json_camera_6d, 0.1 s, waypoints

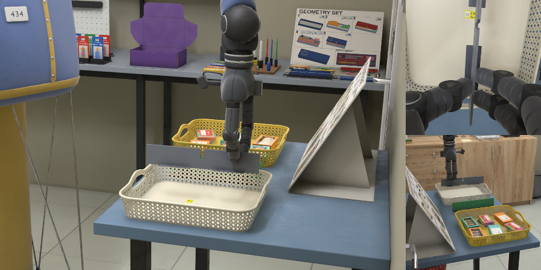R 68 31 1423, -3 96 26, 25 -25 94, 0, tips 0 -11 176, 15 10 178, -15 10 178. Base. Camera 532, 2 -96 -26
{"arm": {"position": [0.068, 0.031, 1.423], "rotation": [-0.967, -0.093, 0.237, 0.253, -0.249, 0.935], "gripper": 0.000, "thumb": [0.000, -0.011, 0.176], "index": [0.015, 0.010, 0.178], "middle": [-0.015, 0.010, 0.178]}, "base": [0.000, 0.000, 0.000]}

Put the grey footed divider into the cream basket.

{"arm": {"position": [0.066, 0.045, 1.413], "rotation": [-0.964, -0.090, 0.250, 0.264, -0.244, 0.933], "gripper": 0.000, "thumb": [0.000, -0.001, 0.171], "index": [0.015, 0.002, 0.175], "middle": [-0.015, 0.002, 0.174]}, "base": [0.000, 0.000, 0.000]}
